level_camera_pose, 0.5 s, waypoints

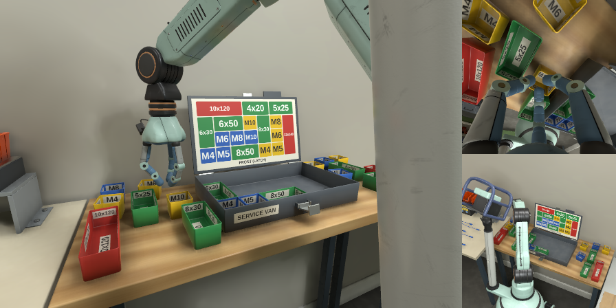R -152 183 511, 0 100 -2, 91 1 41, 15, tips 0 -16 146, 13 8 146, -13 8 146. Base. Camera 268, 0 23 97, 100 0 0
R462546378500600498591501541015t500500500i500500500m500500500 B500500500

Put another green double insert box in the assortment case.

R456551376501600499591500541015i499500500
